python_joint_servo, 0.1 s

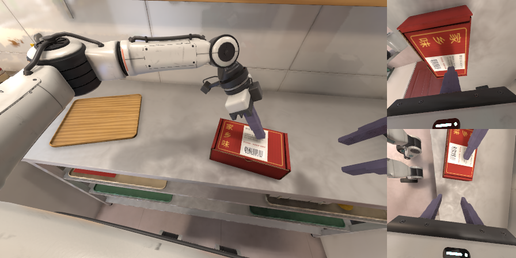R joints 120 78 -97 129 -76 89 -31, 371 -286 159, 22 14 -97, 97 -14 20, 60. L joints 91 14 -90 82 113 -61 -35, 448 -126 92, -13 -58 -81, 99 -16 -5, 0. Torso joints 271. Base. Head 12 50. Camera 145 15 436, 63 13 -77, 20 -98 0
right.servo_j([2.091, 1.366, -1.700, 2.249, -1.332, 1.553, -0.536])
right.gripper.move(0.060)
left.servo_j([1.587, 0.238, -1.578, 1.438, 1.980, -1.060, -0.615])
left.gripper.move(0.000)
torso.move(0.271)
base.move(0.000, 0.000, 0.000)
head.move(0.201, 0.873)

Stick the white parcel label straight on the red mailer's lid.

right.servo_j([2.093, 1.415, -1.694, 2.196, -1.309, 1.591, -0.626])
left.servo_j([1.588, 0.243, -1.613, 1.449, 1.995, -1.029, -0.626])
torso.move(0.270)
